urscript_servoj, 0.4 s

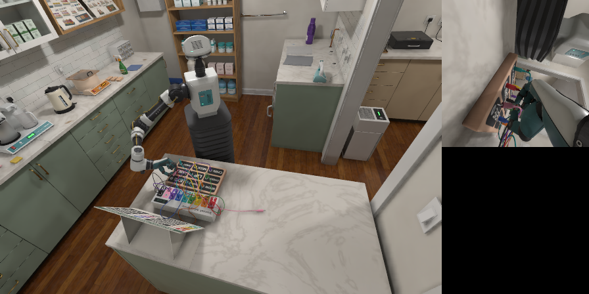R joints 4 60 97 128 -84 -153, 406 -302 948, 61 64 -47, -72 70 0, 6, tips 17 32 106, 18 62 108, 6 43 74, -10 40 66, -22 39 59. Torso joints 366. Base. Camera 1298 -150 1898, -73 12 -68, 24 97 -9
servoj([0.0718, 1.0535, 1.6874, 2.2276, -1.4583, -2.6757])
rq_move(240)
set_thumb([0.017, 0.032, 0.106])
set_index([0.018, 0.062, 0.108])
set_middle([0.006, 0.043, 0.074])
set_ring([-0.010, 0.040, 0.066])
set_little([-0.022, 0.039, 0.059])
set_torso([0.366])
set_base([0.000, 0.000, 0.0000])

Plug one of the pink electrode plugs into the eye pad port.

servoj([0.0694, 1.0516, 1.6960, 2.2267, -1.4417, -2.6654])
rq_move(238)
set_thumb([0.017, 0.031, 0.106])
set_index([0.016, 0.063, 0.108])
set_base([0.000, 0.000, -0.0002])
